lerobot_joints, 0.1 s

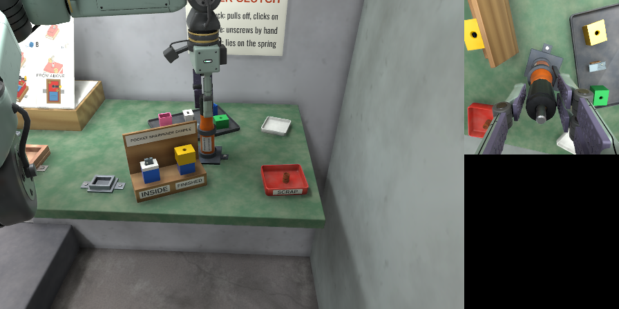R joints -58 106 86 101 -107 -91 -1, 723 51 909, 0 0 -100, 68 73 0, 39. Torso joints 620. Base. Camera 131 -399 1290, 69 44 -58, 54 -84 1
{"j1.pos": -58.0, "j2.pos": 106.5, "j3.pos": 86.4, "j4.pos": 100.9, "j5.pos": -106.8, "j6.pos": -90.5, "j7.pos": -0.6, "grip.pos": 33, "t1.pos": 620.2, "forward.pos": 0.0, "left.pos": 0.0, "turn_left.pos": 0.0}

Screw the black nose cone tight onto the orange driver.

{"j1.pos": -58.1, "j2.pos": 108.9, "j3.pos": 88.4, "j4.pos": 100.8, "j5.pos": -109.0, "j6.pos": -88.2, "j7.pos": -27.5, "grip.pos": 33, "t1.pos": 620.7, "forward.pos": 0.1, "left.pos": 0.0, "turn_left.pos": 0.0}
